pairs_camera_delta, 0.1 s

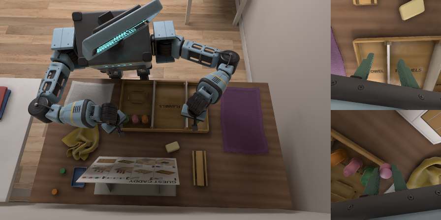R -243 95 1071, -2 39 92, -69 66 -30, 26. L 131 51 1061, -2 39 92, -96 -26 9, 52. Base. Camera 1157, 1 -39 -92

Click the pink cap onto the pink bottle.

R: position x=+27 y=-34 z=+4 rotation rx=+0.4 ry=-1.6 rz=-4.7 grip=-25 | L: position x=+0 y=+0 z=+0 | base forward=+0 left=+0 turn_left=+0.0
